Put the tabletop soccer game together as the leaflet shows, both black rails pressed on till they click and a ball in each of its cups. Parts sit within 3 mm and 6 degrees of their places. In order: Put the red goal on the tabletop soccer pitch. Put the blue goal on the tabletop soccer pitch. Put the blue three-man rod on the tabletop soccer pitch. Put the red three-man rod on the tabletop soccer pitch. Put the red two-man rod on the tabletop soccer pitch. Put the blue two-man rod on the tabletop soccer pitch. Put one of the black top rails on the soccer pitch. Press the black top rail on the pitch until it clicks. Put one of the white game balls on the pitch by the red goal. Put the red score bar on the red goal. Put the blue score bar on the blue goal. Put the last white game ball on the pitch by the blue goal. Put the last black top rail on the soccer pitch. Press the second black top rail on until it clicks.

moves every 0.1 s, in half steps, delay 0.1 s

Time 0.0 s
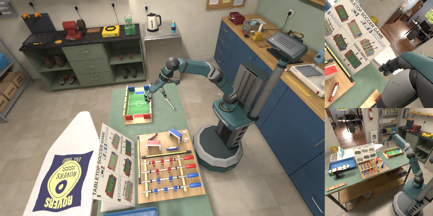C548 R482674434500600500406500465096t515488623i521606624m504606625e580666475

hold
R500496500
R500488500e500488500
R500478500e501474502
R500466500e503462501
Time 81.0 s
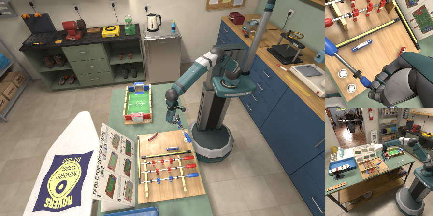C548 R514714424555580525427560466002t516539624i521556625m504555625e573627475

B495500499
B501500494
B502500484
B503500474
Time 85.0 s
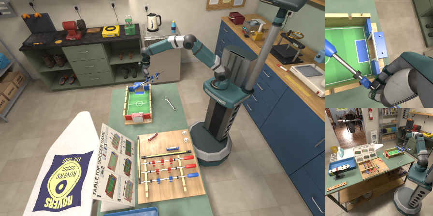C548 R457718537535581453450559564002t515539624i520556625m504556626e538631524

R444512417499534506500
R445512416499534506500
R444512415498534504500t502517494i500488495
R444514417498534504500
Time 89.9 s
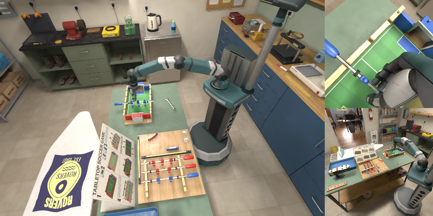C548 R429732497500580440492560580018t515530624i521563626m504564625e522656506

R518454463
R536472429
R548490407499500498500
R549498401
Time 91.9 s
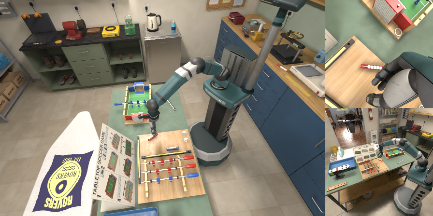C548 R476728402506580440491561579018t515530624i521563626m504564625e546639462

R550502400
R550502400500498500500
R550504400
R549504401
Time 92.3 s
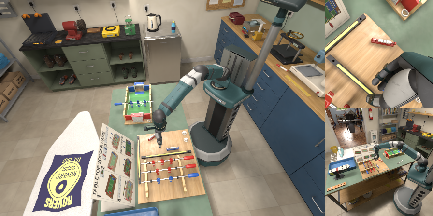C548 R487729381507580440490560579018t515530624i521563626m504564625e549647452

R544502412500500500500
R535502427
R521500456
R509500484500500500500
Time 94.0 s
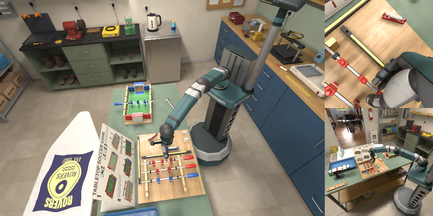C548 R494736366507580441491560580020t515529624i521564626m504565626e551660443

R500534500
R500522500
hold
hold
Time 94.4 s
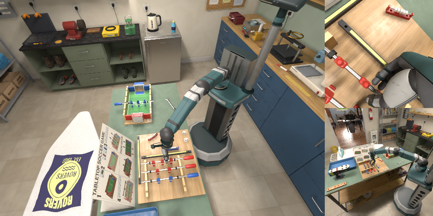C548 R494742366507580440491560579021t515529624i521564626m504565626e551663443

hold
hold
Rt500505500i500494500m500494500
hold
Ri500493500m500494500
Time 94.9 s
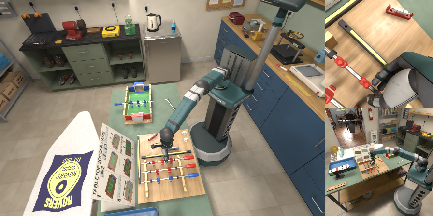C548 R494742366507580440491560579013t515532624i521560626m504560626e551662443

Rt500504500i500493499m500494499
Rt500504500i500493499m500494499
Rt500504500m500495500
Rt500502499i500497499m501499500
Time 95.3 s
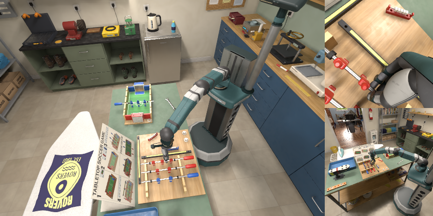C548 R494742367507580440491560579005t515535625i522555626m504555626e551662443

Rt501509497i499493497m501498498
Rt501516494i499489495m501495497
Rt502517494i499488495m500494497
R500498500t502517494i499488495
R500486500
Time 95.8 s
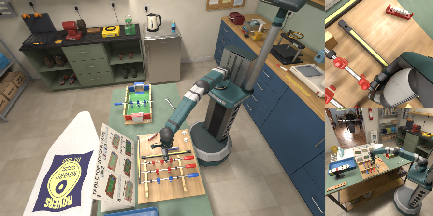C548 R494742366507580440491560579003t516537624i522554625m504555625e551662443

R497470502
R494460516
R487458538
R477464566500498500500
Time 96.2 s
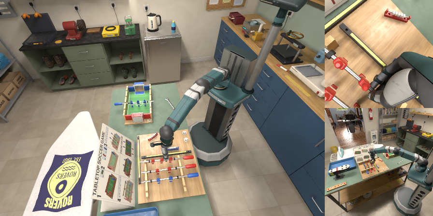C548 R493736368507580440491560579003t515537624i522554625m504555625e551656445

R469474589
R465482601
R465482604
R465482604502498499500
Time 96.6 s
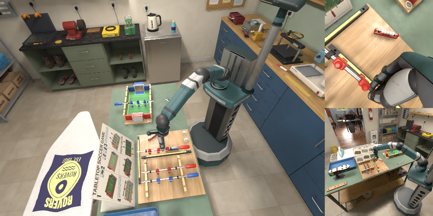C548 R486731386507580440490560579003t515537624i522554625m504555625e549642456

R466484606
R464484607
R463484605500502500500
R465484604
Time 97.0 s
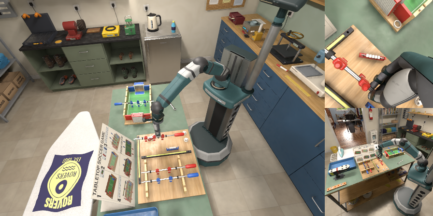C548 R479728408508580440489560579003t515537624i522554625m504555625e547633467

R465484604
R465484604500502500500
R465484604
R465482604502502499500
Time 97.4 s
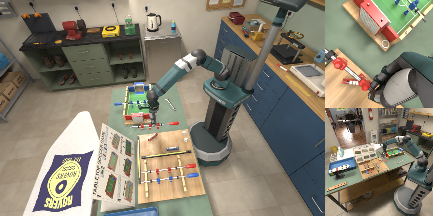C548 R472725430507580440490560579003t515537624i522554625m504555625e546628478

R465484604502504499500
R465484604
R466484603500504500500
R465484604t503517494m501493497
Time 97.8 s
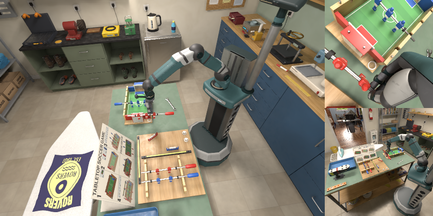C548 R465721451506580440492560579003t515537624i522554625m504555625e544626488

R465484604500502500500
R465484604500502500500
R465484604500504500500
R463484602
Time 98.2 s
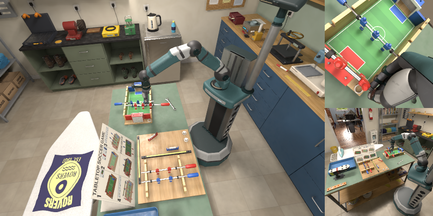C548 R457718472505580440494560580003t516537624i522554625m505555625e541626497

R465484604500502500500
R465484604500502500500
R465484604
R465484604
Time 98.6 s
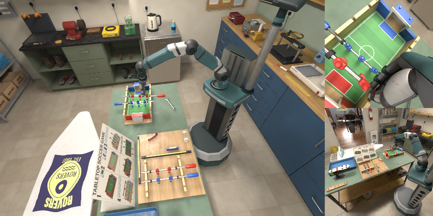C548 R449714496504580440495560580003t516537624i522554625m505555625e537630506

R465490601
R469512589
R475538573
R484564545
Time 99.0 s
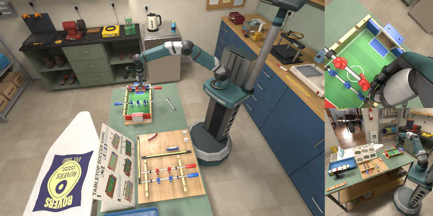C548 R443715513504580440495560580003t516537624i522554625m505555625e532637514

R492580517
R501580502
R502568499
R500540500
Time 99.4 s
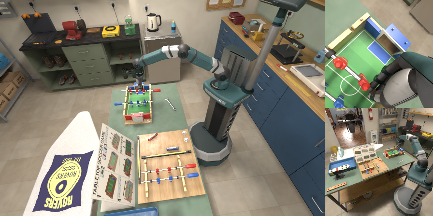C548 R442730517504580440495560580003t516537624i522554625m505555625e528643516

hold
hold
R502498499
hold
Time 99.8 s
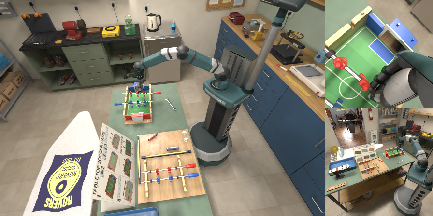C548 R442734517504580440495560580003t516537624i522554625m505555625e528644516

R498504501501500497500t504517494m500492496
R498508501499500496500
R497510502499500491500
R498510501499500491500
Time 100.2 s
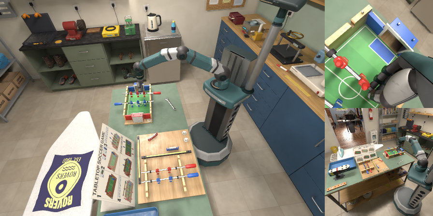C548 R442735517505580440496560580002t517537624i522554625m505554625e527647516

R498512501499500491500
R500514500499500491500
R498514501
R501514502
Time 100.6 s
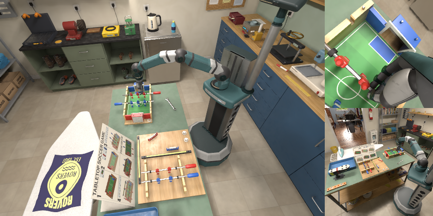C548 R441737518511579439500561579002t517537624i522554625m505554625e524653516

R501512502
R500514500
R500516500
R500520500499500498500t502518493i498490496m500494496
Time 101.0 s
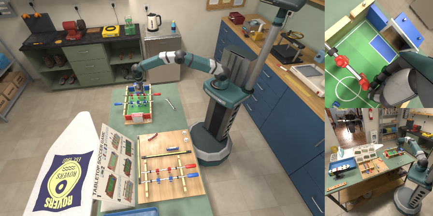C548 R441739518510579439500561579003t516535624i522553625m505553625e524653517

R501522497i498492497m500496497
R501520497
R500504500500500500500
hold
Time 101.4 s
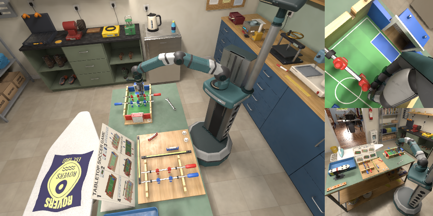C548 R442743518511578439500561579003t516536624i520554625m505555624e523655517

hold
hold
Rt502509497i500495498m500497498
Rt500499500i500499500m500499500
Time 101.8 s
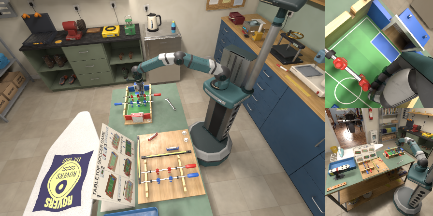C548 R442743518511578439500561579003t516536624i520554625m505555624e523655517

Rt500498500i500502500m500502500
Rt500496500i500504500m500504500
Rt500495500i500509500m500507500
Rt500496500i500508500
